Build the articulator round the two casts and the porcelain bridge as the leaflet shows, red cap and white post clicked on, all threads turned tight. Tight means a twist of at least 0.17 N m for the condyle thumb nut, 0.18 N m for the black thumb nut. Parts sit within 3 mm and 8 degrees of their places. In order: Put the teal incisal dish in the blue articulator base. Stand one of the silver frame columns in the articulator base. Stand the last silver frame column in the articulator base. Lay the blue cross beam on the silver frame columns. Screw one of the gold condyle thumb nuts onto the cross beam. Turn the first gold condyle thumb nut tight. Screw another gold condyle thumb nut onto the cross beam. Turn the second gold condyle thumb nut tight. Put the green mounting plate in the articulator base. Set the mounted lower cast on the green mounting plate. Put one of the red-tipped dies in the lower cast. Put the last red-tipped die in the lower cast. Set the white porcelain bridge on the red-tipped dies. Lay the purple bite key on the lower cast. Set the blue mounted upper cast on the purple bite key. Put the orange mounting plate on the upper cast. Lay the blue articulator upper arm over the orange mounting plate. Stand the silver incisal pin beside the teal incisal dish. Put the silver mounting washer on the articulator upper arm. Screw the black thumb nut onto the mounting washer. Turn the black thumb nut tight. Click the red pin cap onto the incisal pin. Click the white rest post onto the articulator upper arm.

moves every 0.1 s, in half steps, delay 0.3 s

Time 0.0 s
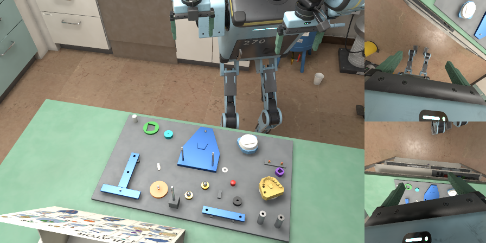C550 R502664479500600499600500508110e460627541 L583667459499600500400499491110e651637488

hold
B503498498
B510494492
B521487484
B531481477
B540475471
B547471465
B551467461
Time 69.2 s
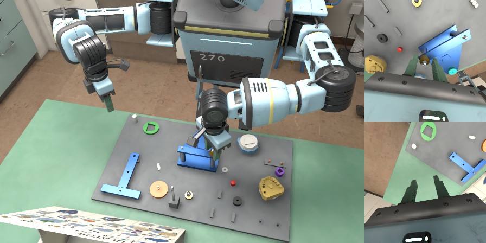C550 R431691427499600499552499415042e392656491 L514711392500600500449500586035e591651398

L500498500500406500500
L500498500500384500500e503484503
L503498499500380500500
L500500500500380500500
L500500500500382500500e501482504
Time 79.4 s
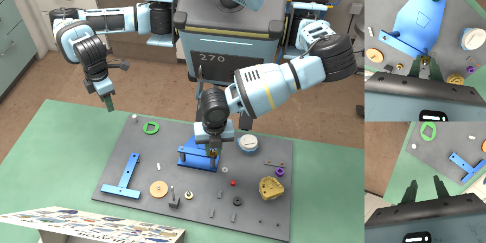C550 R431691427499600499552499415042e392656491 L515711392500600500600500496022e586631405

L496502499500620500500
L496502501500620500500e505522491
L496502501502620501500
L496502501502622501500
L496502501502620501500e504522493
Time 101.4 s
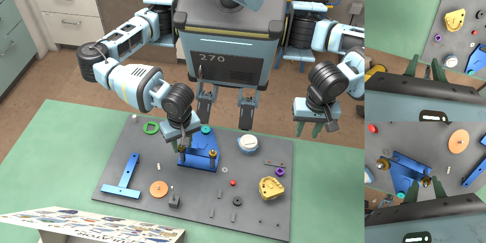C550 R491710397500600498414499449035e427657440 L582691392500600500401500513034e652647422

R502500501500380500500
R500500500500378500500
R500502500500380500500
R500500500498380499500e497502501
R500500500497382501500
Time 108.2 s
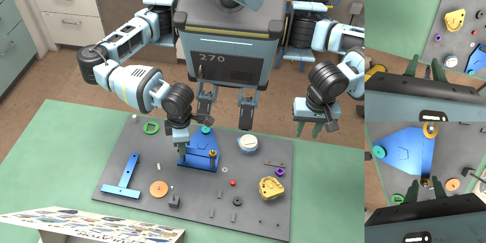C550 R491710397500600498519498402035e427660440 L582691392500600500401500513034e652647422

R500500500500380500500
R500500500500382500500
R500500500497380501500
R500500500497384501500e500498500
R500500500500412500500
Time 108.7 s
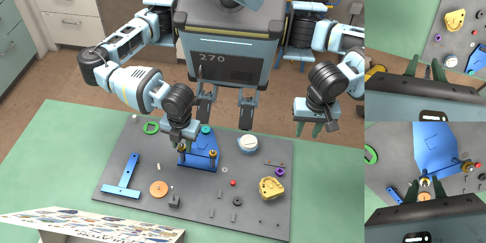C550 R491710397500600498596500473035e427661440 L582691392500600500401500513034e652647422

R500500500500446500465
R500502500500474500500
hold
R500500500
hold
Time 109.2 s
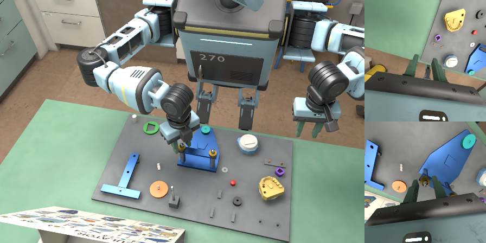C550 R491710397500600498582501557033e426662440 L582691392500600500401500513034e652647422

hold
R500500500500548500500
R500502500500598500500
R500502500502620501500
R500502500503618499500e500492500
R500502500501618498500
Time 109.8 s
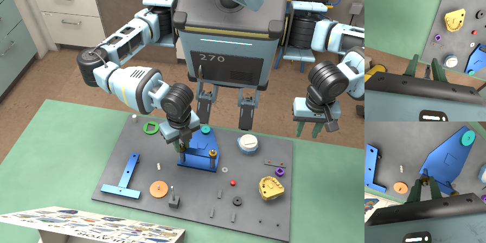C550 R491710397500600498592501539022e426662440 L582691392500600500401500513034e652647422

R500502500501620498500
R500502500501620498500
R502502501501620498500
R502502501501620498500
R502502501501620498500e499492502
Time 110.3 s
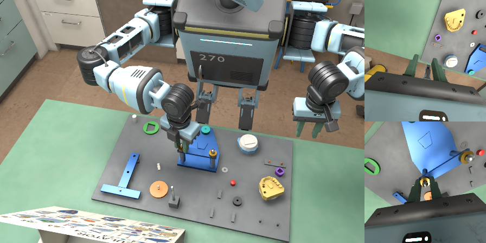C550 R490710397499600498576499435022e427661440 L582691392500600500401500513034e652647422

R503502499501620498500
R503502499501618498500
R503502499501620498500
R503502499501620498500
R503502499501620498500e497490503
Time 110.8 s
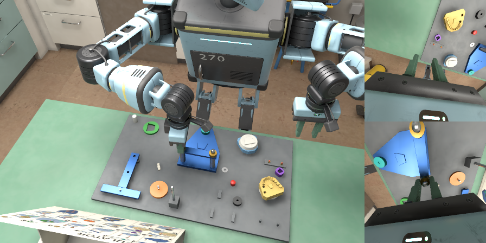C550 R490710397499600499475498403022e427659440 L582691392500600500401500513034e652647422

R501502498499620497500
R501502498501620498500
R501502498501620498500
R501502498501620498500
R501502498501620498500e499488502
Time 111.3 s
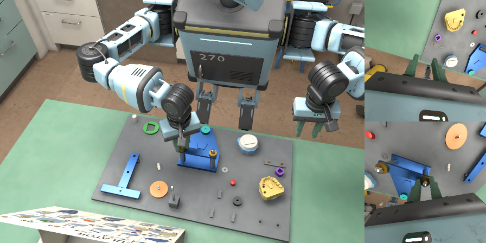C550 R491711397499600499402499480022e427658441 L582691392500600500401500513034e652647422

R501502498500620500500
R501502498500620500500
R501502498501620498500
R501502498501614498500
R499502497501588498500
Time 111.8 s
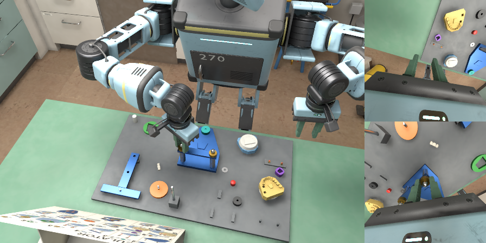C550 R491711397500600499439501579022e427655441 L582691392500600500401500513034e652647422

R501502498500556500513
R500500500500528500500
hold
hold
R500500500500490500500
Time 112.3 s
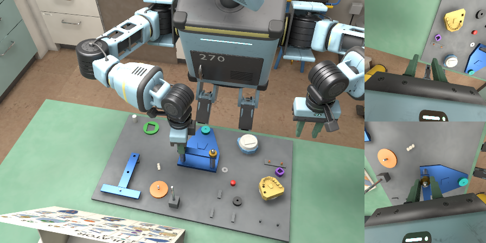C550 R491711397500600498513502599032e427655441 L582691392500600500401500513034e652647422

R500500500500450500500
R500498500500406500500e497502501
R498498499500384500500
R498500499499382502500
R500502500497382501500
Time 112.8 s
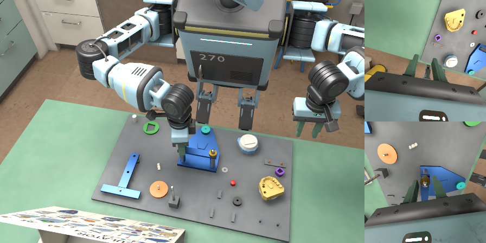C550 R491711397500600498489501599035e427655441 L582691392500600500401500513034e652647422

R502500501498382499500
R500500500500380500500e500502500
R500500500499378502500
R501500498499380502500
R500502500499382502500
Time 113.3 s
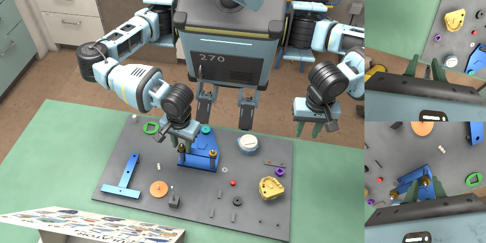C550 R491710397500600499407501536035e426657441 L582691392500600500401500513034e652647422

R500500500500382500500
R500500500498380499500
R498500499498380499500e497500501
R500500500499380502500
R500500500499382502500
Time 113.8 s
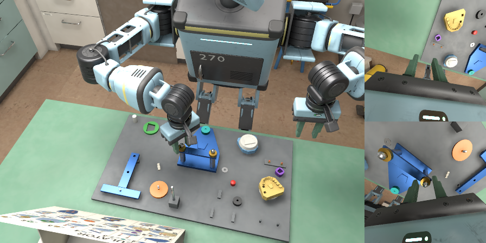C550 R491710397500600499427499432035e427659440 L582691392500600500401500513034e652647422

R500500500500380500500
R500500500500382500500
R500500500499382502500
R500500500499380502500e500500500
R500500500500380500500
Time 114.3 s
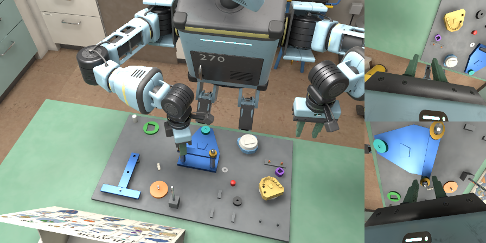C550 R491710397500600498529498404035e427660440 L582691392500600500401500513034e652647422

R500500500500380500500
R500500500500380500500
R500500500499382502500
R500500500497386501500e500498500
R500500500500414500500
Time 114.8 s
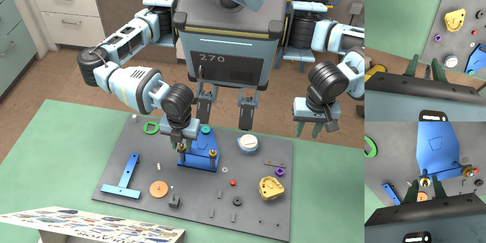C550 R491710397500600498599500484035e426661440 L582691392500600500401500513034e652647422

R500500500500444500465
R500502500500472500500
R500500500
R500500500
hold
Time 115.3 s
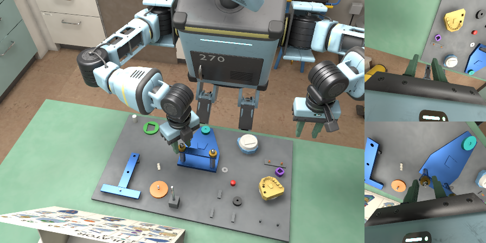C550 R491710397500600498581501559027e426662440 L582691392500600500401500513034e652647422

hold
R500500500500550500500
R500502500500598500500
R500502500500616500500
R500502500501618498500e503492499
R500502500501620498500
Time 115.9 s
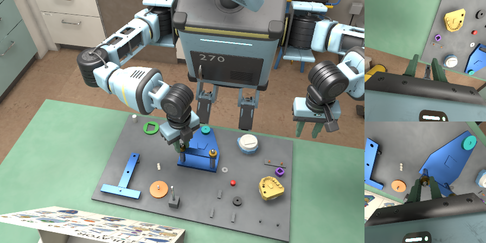C550 R491711397500600498588501548022e426662440 L582691392500600500401500513034e652647422

R500502500501620498500
R500502500501618498500
R502502501501618498500
R502502501501620498500e499492502
R502502501501620498500
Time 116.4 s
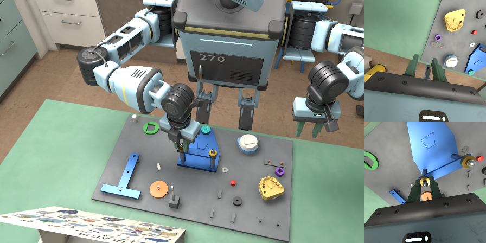C550 R490711397499600498582500443022e427661440 L582691392500600500401500513034e652647422

R503502499501622498500
R503502499499618497500
R503502499499618497500
R503502499501620498500e500492500
R501502498501622498500
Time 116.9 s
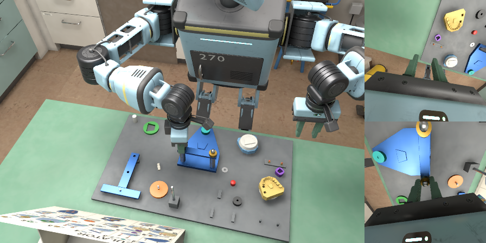C550 R490711397499600499485499401022e427659440 L582691392500600500401500513034e652647422

R501502498501620498500
R501502498501620498500
R501502498499620497500
R501502498501620498500e499490502
R501502498501622498500
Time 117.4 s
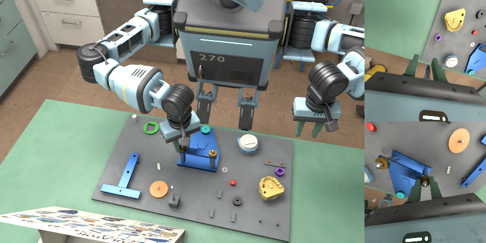C550 R491711397499600499405499469022e427658440 L582691392500600500401500513034e652647422

R501502498500620500500
R501502498500620500500
R501500498501620498500
R501500498501616498500
R501500498501590498500e499490502
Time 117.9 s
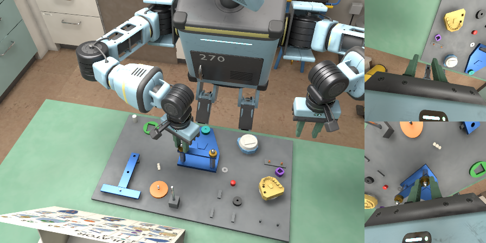C550 R491711397500600499430501571022e427656441 L582691392500600500401500513034e652647422

R500500500500558500513
R500500500500528500500
hold
hold
R498500499500492500500
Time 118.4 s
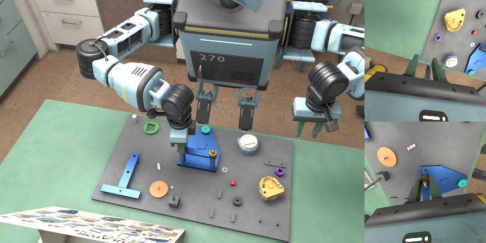C550 R491711397500600498511502599028e427654441 L582691392500600500401500513034e652647422

R500500500500450500500
R500498500500406500500
R500498500500384500500
R500500500499380502500
R500502500497380501500e500504500
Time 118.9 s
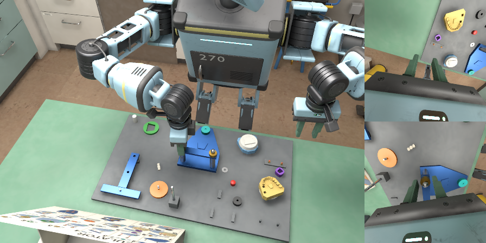C550 R491711397500600499499501600035e427655441 L582691392500600500401500513034e652647422

R500500500498380499500
R500500500500380500500
R500502500499380502500
R500500500499380502500
R500500500500382500500e497502501
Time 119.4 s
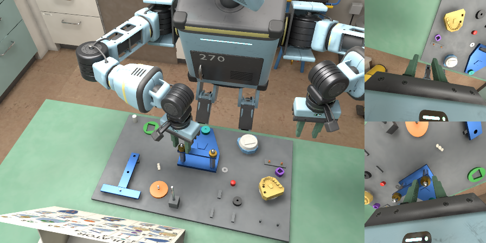C550 R491710397500600498411501545035e427657441 L582691392500600500401500513034e652647422

R500500500498382499500
R498500499497380501500
R500500500499380502500
R500500500500380500500
R500500500500380500500
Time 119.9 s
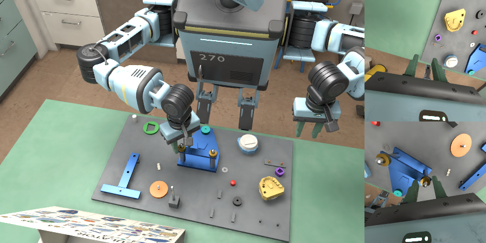C550 R491711397500600499420499441035e427659440 L582691392500600500401500513034e652647422

R500500500499382502500e500498500
R500500500499380502500
R500500500500380500500
R500502500500380500500
R500500500499380502500
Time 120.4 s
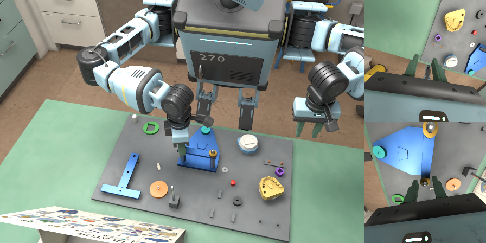C550 R491711397500600498518498402035e427660440 L582691392500600500401500513034e652647422

R500500500499380502500
R500500500500380500500e500498500
R500500500500382500500
R500500500498386499500
R500500500500412500500
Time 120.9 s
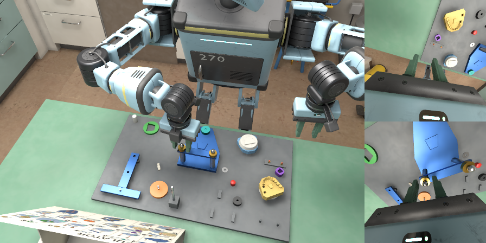C550 R491711397499600498596500473035e427662440 L582691392500600500401500513034e652647422

R500500500499444502465
R500500500499472502500
R500500500
R500500500500498500500
hold
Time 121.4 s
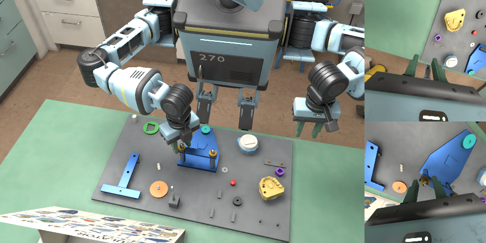C550 R491711397500600498582501557035e426662440 L582691392500600500401500513034e652647422

hold
hold
hold
hold
hold
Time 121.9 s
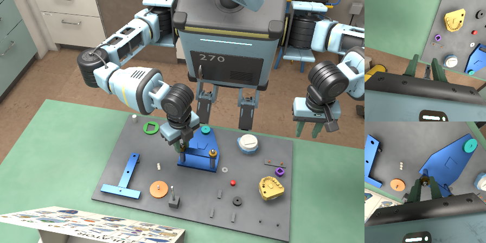C550 R491711397500600498580501560022e426662440 L582691392500600500401500513034e652647422

R500502500500550500500
R500502500501598498500
R500502500501614498500e500492500
R500502500501618498500
R500502500501618498500
R500502500501618498500
R500502500501618498500
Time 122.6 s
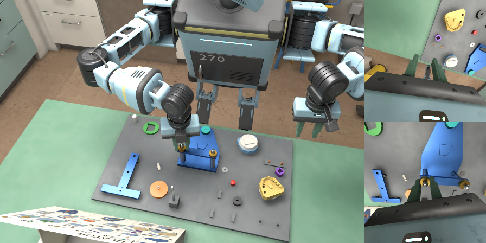C550 R491711397499600498600500497022e426662440 L582691392500600500401500513034e652647422

R500502500501616498500e499494502
R500502500501618498500
R500502500501618498500
R501502498501616498500
R501502498501614498500
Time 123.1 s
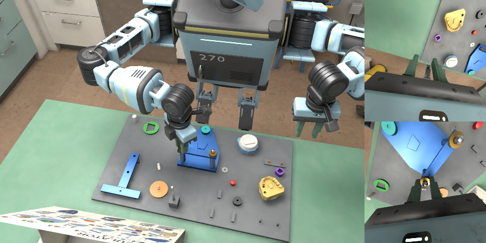C550 R490711397499600498543499410022e427661440 L582691392500600500401500513034e652647422

R501502498501596498500e500492500
R501502498500578500500
R501502498500568500500
R501502498500564500500
R501502498500566500500
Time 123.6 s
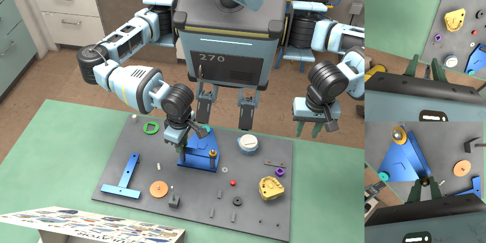C550 R490711397500600499449499414022e427659440 L582691392500600500401500513034e652647422

R501502498501564498500
R501502498501552498500
R501502498500538500500
R501502498500534500500
R501502498500532500500
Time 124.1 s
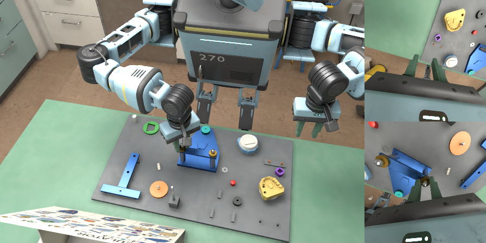C550 R491711397499600499409499458022e427659440 L582691392500600500401500513034e652647422

R501502498500532500500
R501502498500532500500
R501502498500534500500
R501502498500532500500
R501502498500532500500e499492502
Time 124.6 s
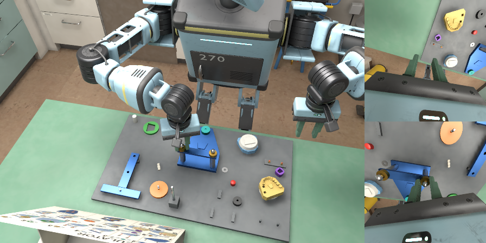C550 R491711397499600499401499488022e427659440 L582691392500600500401500513034e652647422

R501502498500532500500
R501502498500524500500
R501502498498516499500
R500500500500500500500
hold
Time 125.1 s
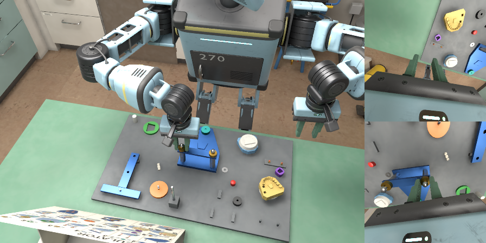C550 R491711397499600499401499517022e427657440 L582691392500600500401500513034e652647422

hold
hold
hold
R500500500500514500500
R500500500500528500500
R501500498500524500500
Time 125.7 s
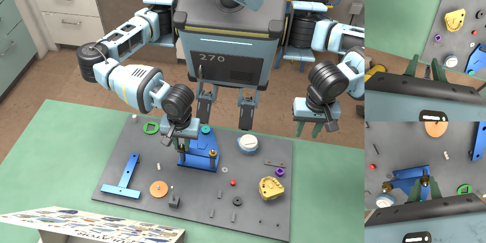C550 R491711397499600499402499519022e427657440 L582691392500600500401500513034e652647422

hold
hold
hold
hold
R500500500500502500512
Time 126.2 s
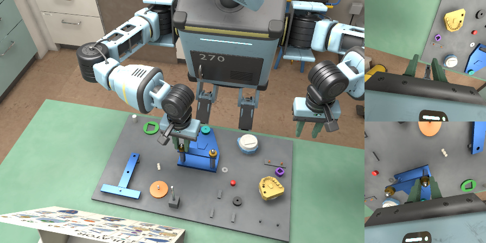C550 R491711397499600499405499531022e427657440 L582691392500600500401500513034e652647422

hold
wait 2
R500496500
R500490500
R500480500
R500468500
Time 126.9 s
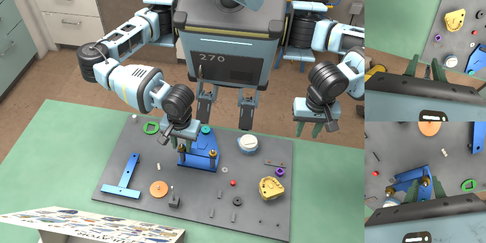C550 R491711397499600499405500532034e427657440 L582691392500600500401500513034e652647422

R494462506500496500500
R485466518500486500500
R471480537500470500540
R455500557500456500540
R442522571500446500533
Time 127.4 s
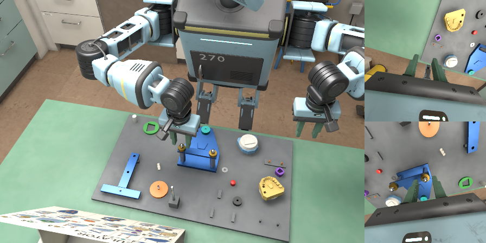C550 R490704397499600499405499531034e427654441 L582691392500600500401500513034e652647422

R438540576500442500500
R438552576502440501500e434528569
R439558574502440501500e440528572
R442558571502444501500e445530574
R445556570500446500500e453530577
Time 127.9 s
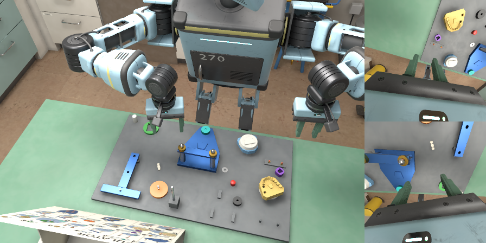C550 R478706413499600498400499491076e412657453 L582691392500600500401500513034e652647422

R455542557500456500500
R469532540502470501500
R482518521500482500500
hold
hold
